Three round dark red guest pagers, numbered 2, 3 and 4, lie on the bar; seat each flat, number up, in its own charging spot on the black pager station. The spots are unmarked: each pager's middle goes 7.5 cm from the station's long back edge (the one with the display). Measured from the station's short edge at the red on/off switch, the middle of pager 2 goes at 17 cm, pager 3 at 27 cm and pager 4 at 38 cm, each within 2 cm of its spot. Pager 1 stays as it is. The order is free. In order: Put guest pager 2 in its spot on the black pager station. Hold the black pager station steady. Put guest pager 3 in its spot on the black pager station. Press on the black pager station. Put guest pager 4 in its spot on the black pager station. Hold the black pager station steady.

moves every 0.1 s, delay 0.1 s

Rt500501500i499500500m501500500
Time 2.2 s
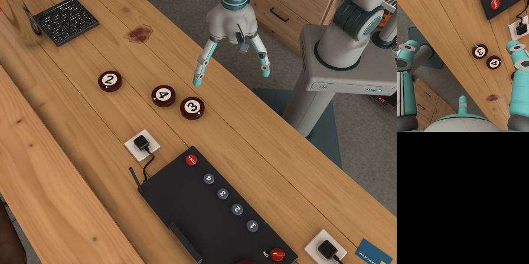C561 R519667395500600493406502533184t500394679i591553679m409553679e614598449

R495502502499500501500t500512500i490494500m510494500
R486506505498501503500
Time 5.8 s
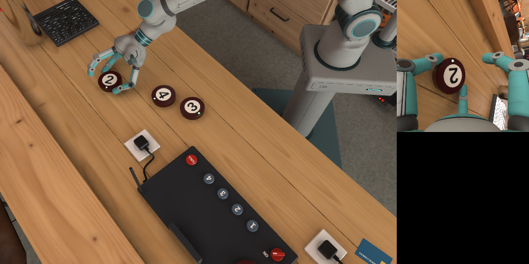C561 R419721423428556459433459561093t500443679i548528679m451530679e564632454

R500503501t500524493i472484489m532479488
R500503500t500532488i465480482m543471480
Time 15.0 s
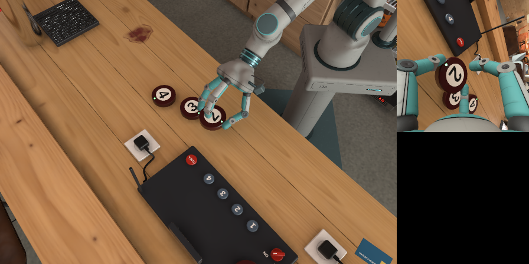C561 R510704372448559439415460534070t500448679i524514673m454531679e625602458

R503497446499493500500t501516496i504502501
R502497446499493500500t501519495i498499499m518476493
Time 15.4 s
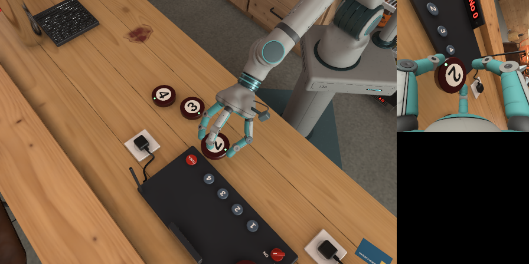C561 R512703347455559434412460524074t500447679i527516674m452530679e616602448

R502497446500493501500t501522494m522474491
R502497445500493501500t501522494i499500500
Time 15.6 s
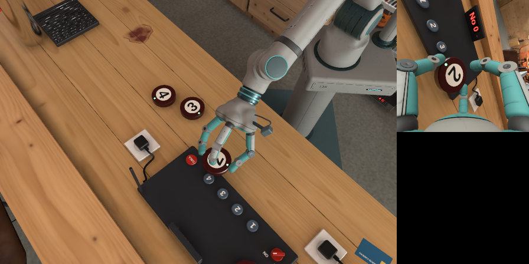C561 R513703335458559431411460520071t500447679i523513672m452530679e612603442

R502497445499493500500t501521494i501501501m520475491
R502497446499493500500t501520495i503502502m519476492
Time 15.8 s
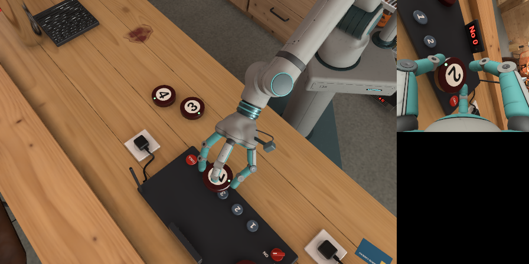C561 R514702323462559429410459515070t500447679i523513672m452530679e608605436

R502497446499493500500
R502498446499493500500t501519495m518476493
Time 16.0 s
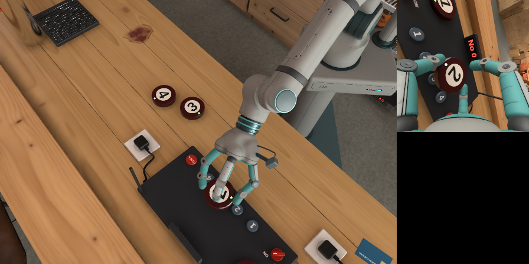C561 R514702311466559427409460510072t500447679i524514673m452530679e605608429

R500503448499494500500t501519495
R498513452499496501500t501519495
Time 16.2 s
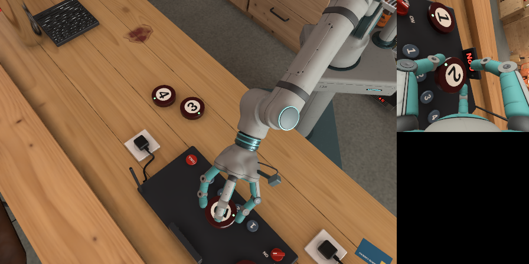C561 R515702299470559425409460506072t500447679i525515674m452530679e602611422

R496522463t501519495
R495526477
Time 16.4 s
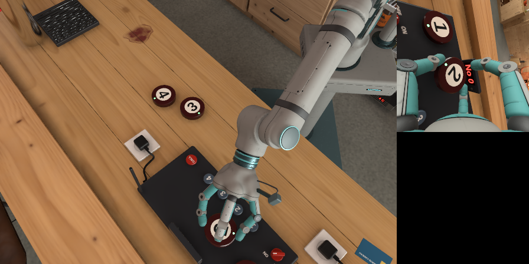C561 R515706288471559425409460503072t500447679i525515674m452530679e599617415

R495522489499500500500
R497516497
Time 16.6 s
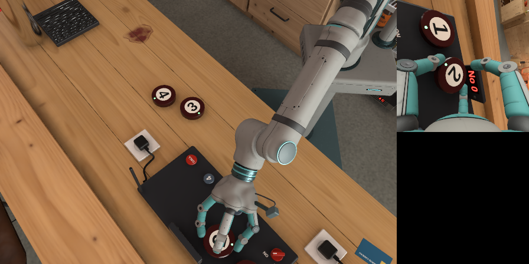C561 R514712284471559425409460503072t500447679i525515674m452530679e597621410

R498509500t500511498m512489497
R499505501t500501500m501499500
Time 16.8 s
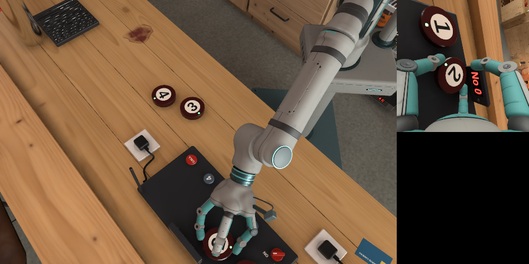C561 R514715284471559424409460503072t500447679i525515674m452530679e596624408

Rt500498500i502501500m498501500
R499500501t500496500i504502500m495500500
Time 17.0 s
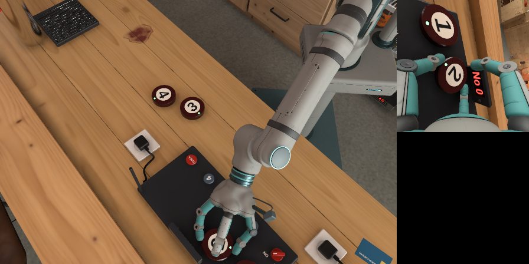C561 R514715284471559424409459503074t500446680i525515674m453532680e595624408

Rt500491499i514508502m491502499
Rt500482499i527516504m483506499
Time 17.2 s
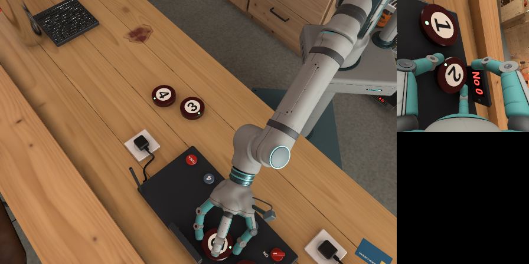C561 R513715284471559424409460503079t500444679i528516674m450532679e595624408

Rt500486499i526515504m489505499
Rt500489500i519511503m495502500
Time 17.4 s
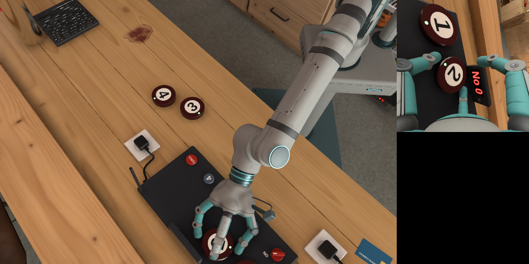C561 R513715284471558424409459504103t500435679i544525677m442535679e595624408

Rt500493500i509505501m499499500
R501503501
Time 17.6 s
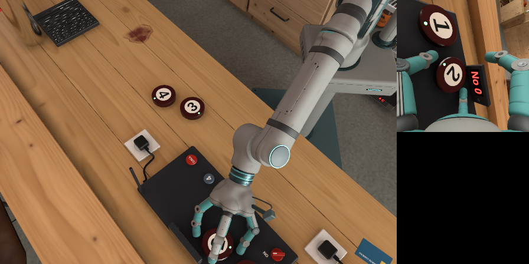C561 R513714284471558424409460504115t500432678i555532679m440536679e595624408

R502500502i502501500m499498500
R502496504t500496500m500498500
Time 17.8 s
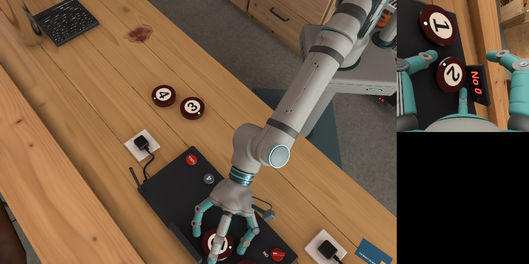C561 R513714284471558424409460504117t500430678i557533679m439536679e595624408

R503488506t500503500i497498500m504497500
R503479511t500513500i489494499m513494499
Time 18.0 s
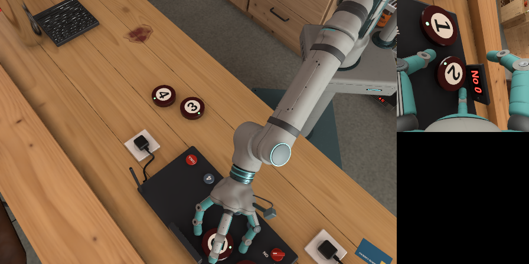C561 R514713285471559424409460503120t500427678i557533679m439534679e596623409

R502474522500502500500t500521498i479488496m522488497
R500477534501504500500t500501500i504503500m499501500
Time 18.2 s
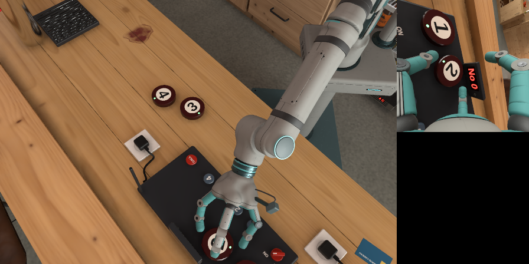C561 R515708288471558424409460504104t500436679i551529678m446531678e597620412

R497486543501504500500t500493501
R494495549500505500500
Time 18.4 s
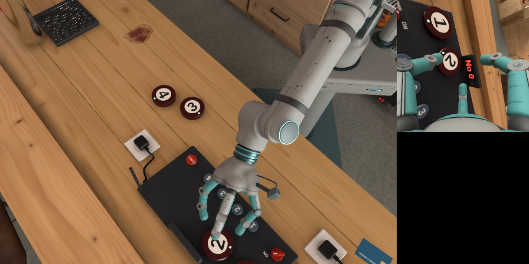C561 R514703296468559425409459507095t500440678i548528678m451528678e600615417

R492500552500506500500
R493501551501505500500t500499500
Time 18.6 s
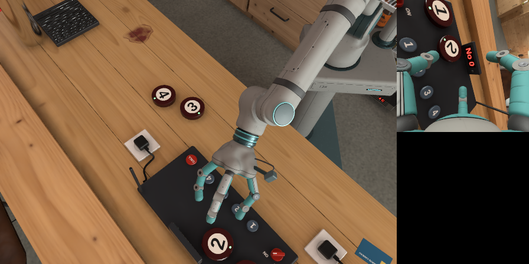C561 R513703308465558426409459511112t500433679i557533679m443533679e602611424

R493501551501505500500
R493501552500506500500e509488526
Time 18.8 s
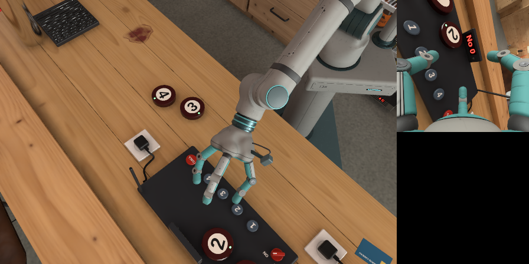C561 R511703319462558428410459514114t500433679i558534678m443533679e604609430

R492502552500506499500
R492503552501505499500
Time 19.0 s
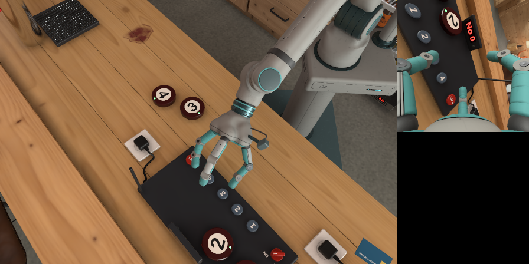C561 R509703330459558429411459519114t500433679i558534678m443533679e606606436

R493503552501505500500
R493504552500505500500
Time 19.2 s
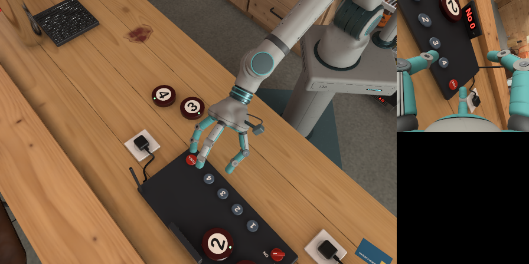C561 R507703339457558431411459521114t500433679i558534678m443533679e609605441

R493505551500506500500
R493505551501506500500
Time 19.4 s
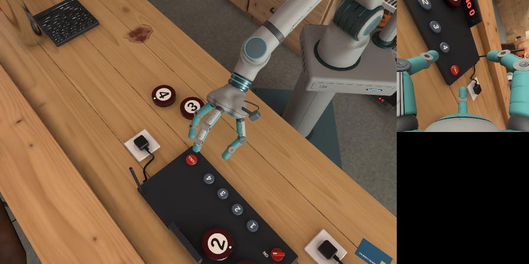C561 R505704353454557433412459526114t500433679i558534678m443533679e611604446

R493506551501505500500
R493506551500505499500
